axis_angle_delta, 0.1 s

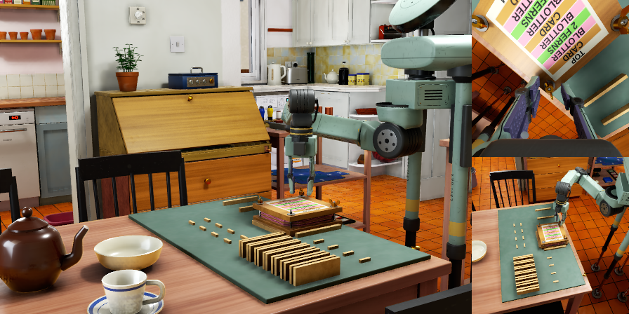R 536 54 842, 0 0 -100, 92 -38 0, 37. Base. Camera 946 1600 1199, -14 -98 -16, -99 15 -2

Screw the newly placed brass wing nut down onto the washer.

position: 0.0 0.0 0.0; gripper: 2.1
base: 0.0 0.0 0.0
